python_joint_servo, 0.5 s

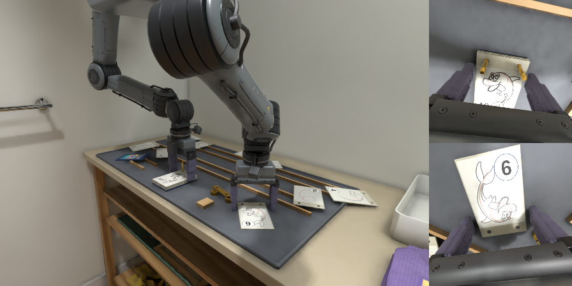R joints -43 22 -6 110 -26 -61 -1, 137 -273 17, 0 0 -100, -70 71 0, 93. L joints -4 22 -71 101 -17 -78 -92, 116 10 32, 0 -1 -100, -1 -100 1, 87. Torso joints 622. Base. Camera -378 -634 372, 68 68 -28, 71 -71 1
right.servo_j([-0.744, 0.392, -0.108, 1.918, -0.448, -1.072, -0.026])
right.gripper.move(0.093)
left.servo_j([-0.069, 0.385, -1.239, 1.770, -0.292, -1.368, -1.604])
left.gripper.move(0.087)
torso.move(0.622)
base.move(0.000, 0.000, 0.000)

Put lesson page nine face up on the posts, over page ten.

right.servo_j([-0.757, 0.388, -0.092, 1.939, -0.468, -1.082, -0.018])
right.gripper.move(0.071)
left.servo_j([-0.080, 0.388, -1.226, 1.797, -0.302, -1.390, -1.605])
